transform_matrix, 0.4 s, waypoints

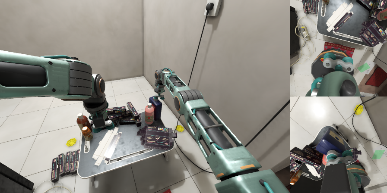R 753 -333 460, 1 0 -100, -41 -91 0, 0. L 456 38 618, 0 0 -100, 0 -100 0, 40. Camera 131 -26 987, 76 -24 -60, -31 -95 0
right matrix: 0.913 -0.408 0.007 0.753 -0.409 -0.913 -0.001 -0.333 0.007 -0.002 -1.000 0.460; gripper: 0.000
left matrix: 1.000 0.000 0.002 0.456 0.000 -1.000 -0.001 0.038 0.002 0.001 -1.000 0.618; gripper: 0.040

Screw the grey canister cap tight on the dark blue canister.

right matrix: 0.538 -0.843 -0.021 0.743 -0.843 -0.538 -0.019 -0.325 0.004 0.028 -1.000 0.450
left matrix: 1.000 0.000 0.000 0.457 0.000 -1.000 0.000 0.038 0.000 0.000 -1.000 0.617
